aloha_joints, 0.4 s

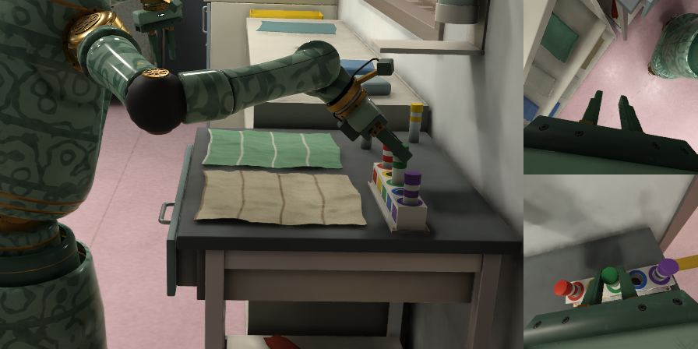R joints 144 101 -121 109 -144 68 25, 540 -600 883, 66 -33 -67, -45 -89 0, 26. L joints 110 52 -68 137 -130 132 -53, 422 198 921, 17 0 -99, -99 0 -17, 30. Torso joints 152. Base. Camera -284 -1596 1258, 46 83 -32, 88 -48 3
[1.918, 0.910, -1.187, 2.390, -2.275, 2.298, -0.932, 0.27, 2.509, 1.759, -2.108, 1.907, -2.520, 1.194, 0.444, 0.23, 0.152, 0.000, 0.000, 0.000]

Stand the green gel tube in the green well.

[1.918, 0.910, -1.187, 2.390, -2.275, 2.298, -0.932, 0.27, 2.495, 1.760, -2.129, 1.907, -2.530, 1.160, 0.476, 0.21, 0.152, 0.000, 0.000, 0.000]
